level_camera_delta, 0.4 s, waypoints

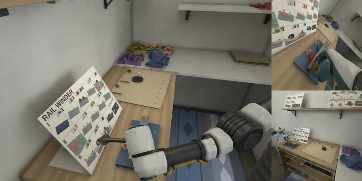R -1 562 426, -1 100 0, 4 0 100, 20, tips 13 30 123, 24 67 125, 5 64 124, -10 42 56, -22 42 51. Base. Camera 642, 0 54 84, 100 0 0

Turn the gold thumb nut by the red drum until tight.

R499499500500506500485t506526490i498485495m500490496r500501500l501499501 B500500500
